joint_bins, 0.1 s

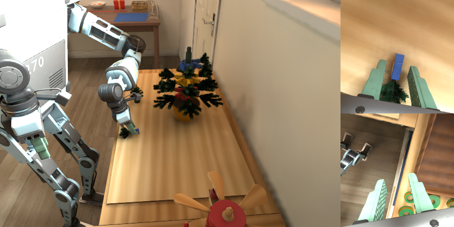R joints 116 78 -91 132 -83 95 12, 335 -338 297, 0 1 -100, 68 -74 0, 34. L joints 77 17 -97 105 -137 91 120, 393 48 42, 28 14 -95, 46 -89 0, 34. Torso joints 478. Base. Camera 727 -642 700, -19 77 -61, 97 23 0

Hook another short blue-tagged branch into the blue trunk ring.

128 128 128 128 128 128 128 78 127 128 128 127 128 127 128 0 128 128 128 128
